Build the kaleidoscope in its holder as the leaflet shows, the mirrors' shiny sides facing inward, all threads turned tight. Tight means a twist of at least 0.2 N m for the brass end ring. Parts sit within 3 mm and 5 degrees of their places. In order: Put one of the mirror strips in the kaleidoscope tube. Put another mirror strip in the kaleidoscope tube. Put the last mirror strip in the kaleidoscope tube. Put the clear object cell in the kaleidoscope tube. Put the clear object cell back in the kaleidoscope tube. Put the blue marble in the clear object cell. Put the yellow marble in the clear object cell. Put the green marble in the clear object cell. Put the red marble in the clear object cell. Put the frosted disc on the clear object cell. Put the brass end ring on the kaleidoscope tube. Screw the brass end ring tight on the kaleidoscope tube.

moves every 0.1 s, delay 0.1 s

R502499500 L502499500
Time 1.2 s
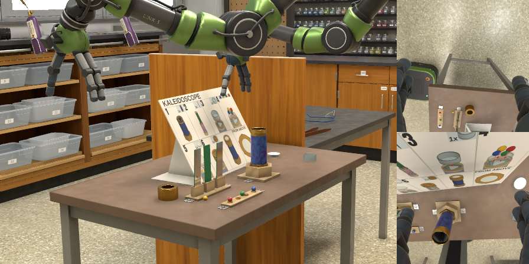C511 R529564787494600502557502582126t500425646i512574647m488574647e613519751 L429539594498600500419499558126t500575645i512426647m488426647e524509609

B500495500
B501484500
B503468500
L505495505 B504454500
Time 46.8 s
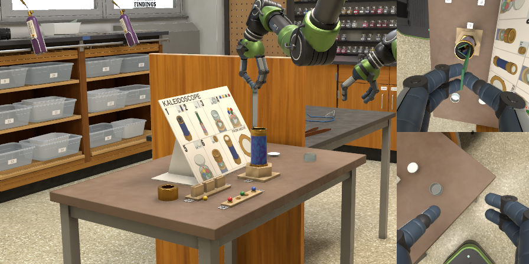C511 R633572786483584552598507520058t500462646i512537646m488537646e662540675 L543556753510599492421512560000t500507644i512493646m488494646e574521666

L500506498
L500507498
L501507498
L500506498
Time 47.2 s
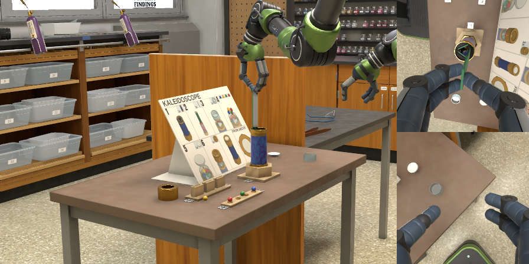C511 R633572786483584552598507520058t500462646i512537646m488537646e662540675 L543558752510599492421513560000t500507644i512493646m488494646e574521665

L500505499
L500503499
Lt500472482
hold
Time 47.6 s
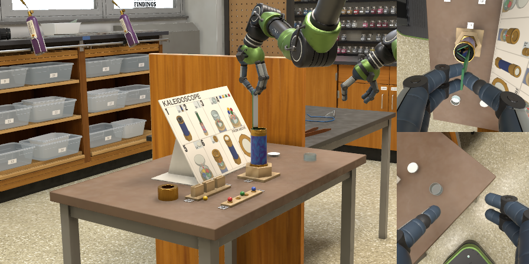C511 R633572786483584552598507520058t500462646i512537646m488537646e662540675 L543560752510599492421513560000t500507644i512493646m488494646e574522665

hold
L500506498
L500514498
L500527498
L501536498
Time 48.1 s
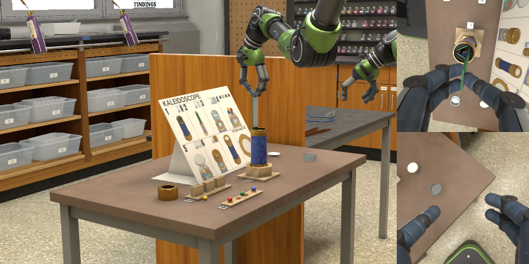C511 R633572786483584552598507520058t500462646i512537646m488537646e662540675 L544563752510599492421513560000t500507644i512493646m488494646e574522664

L501543498
L501545498
L501540498
L500532498
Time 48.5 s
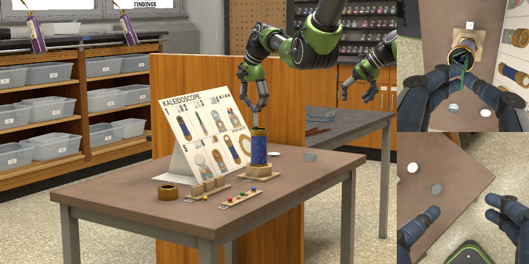C511 R633572786483584552598507520058t500462646i512537646m488537646e662540675 L544576752510599492421513560000t500507644i512493646m488494646e575523663

L500521499
L500512499t500478488i500520489m500520489
L500505499t500492497i500507497m500507497
Lt500501500i500499500m500499500
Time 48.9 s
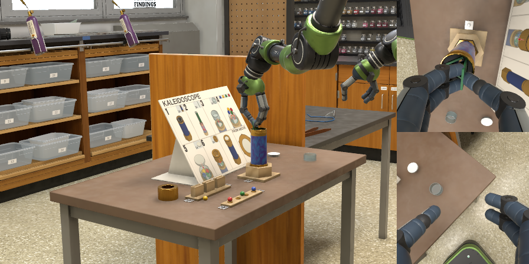C511 R633572786483584552598507520058t500462646i512537646m488537646e662540675 L544585752510599492421513560000t500507644i512493646m488494646e575523663

L500500498500499499500t500502500i500498500m500498500
Lt500503500i500497500m500497500
Lt500503499i500496499m500497499
Lt500506500i500495500m500494500
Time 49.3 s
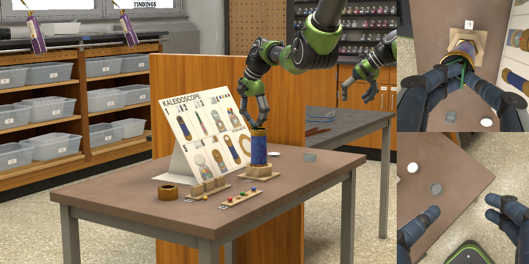C511 R633572786483584552598507520058t500462646i512537646m488537646e662540675 L544586752511599492421513560002t500510645i512491646m488491646e575523663

hold
Lt500503501i500497501
Lt500501501
hold
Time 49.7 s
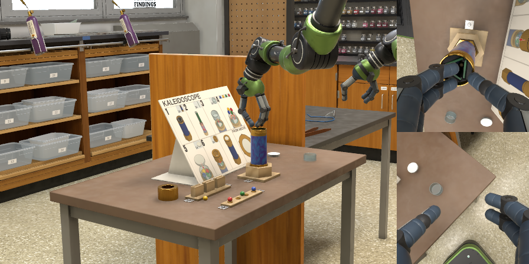C511 R633572786483584552598507520058t500462646i512537646m488537646e662540675 L544586752511599492421514560013t500515645i512486646m488485646e575523663

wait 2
R497504500500500501500 L500497498
R493509503 L500494496501500501500
R486520508499500503500 L497491489501498503500
R479529512499501504500 L494489480502494506500
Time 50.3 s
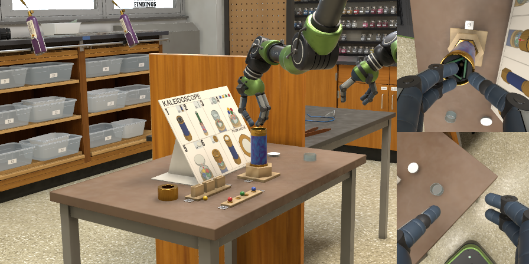C511 R631574787483584552598508520058t500462646i512537646m488537646e662540675 L544585752511599493421513560013t500516645i512486647m488485647e575523662

R473539515498501505500 L489488466502489511500
R468545518498502505500 L485490453503485514500
R466548519498502505500 L481492442504482517500
R465549520499502505500 L478493435505480517500
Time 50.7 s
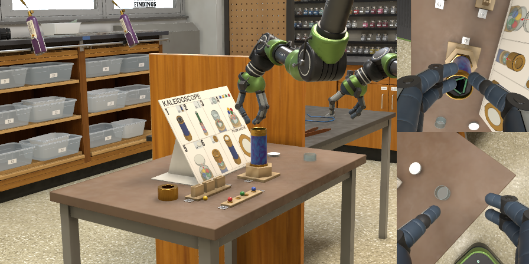C511 R622588793479584550597514518058t500462646i512537646m488537646e663541681 L539582741499600497413501549013t500516645i512486647m488485647e578530653

R465549520499502505500 L476494431505479516500
R465549520499502505500 L475494430505479514500t500501500
R467546518499502504500 L475495431506479512500
R471541516499502503500 L475495431506479511500
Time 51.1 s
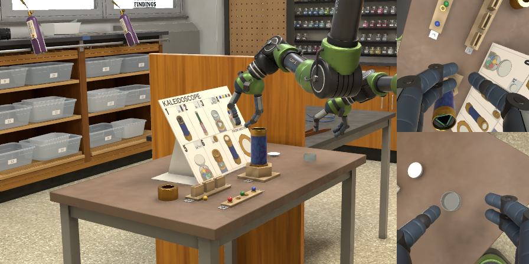C511 R610605800475584549597519516058t500462646i512537646m488537646e662542692 L531579718481598501405482526014t500516645i512486647m488485647e583538633

R479530512 L476495431507479510500
R486520508500501502500 L476495432507479509500
R493509504 L476495432508479508500
R497504500500500501500 L476494433508479508500
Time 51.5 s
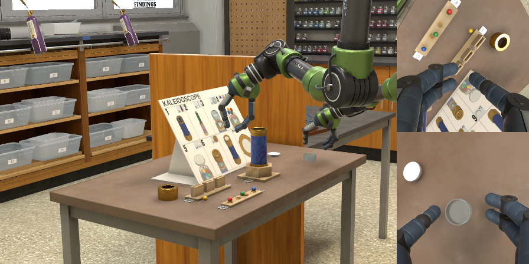C511 R602616805474584549597522514058t500462646i512537646m488537646e658541703 L522578695470595504405470500014t500517645i512486647m488485647e587541615

L477495433509480507500
L477495433509480507500
L476495433509480507500
L476494433510480507500
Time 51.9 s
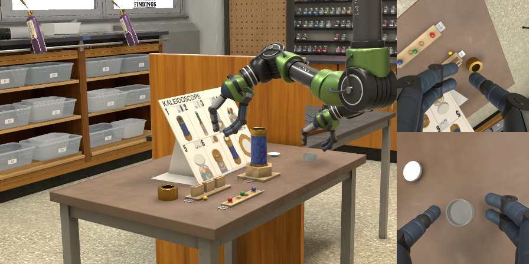C511 R602616805474583548596522514058t500462646i512537646m488537646e658541704 L513576672461592506410464473014t500517645i512486647m488485647e594541602

L476494432510480506500
L476495431511480506500
L476495432511481506500
L476495433511481506500
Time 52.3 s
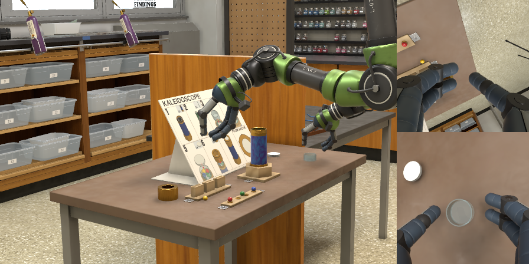C511 R602616805474583548596522514058t500462646i512537646m488537646e658541704 L504574649454588508422464449014t500517645i512486647m488485647e604539594

L478495439510483505500
L481496447509485504500
L486497460507489503500
L490498472505492503500
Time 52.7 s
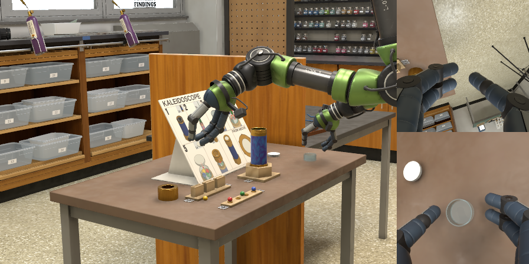C511 R602616805474583548596522514058t500462646i512537646m488537646e658541704 L497572629448585509436468431014t500517645i512486647m488485647e613538596

L495498485
L498499493
hold
hold
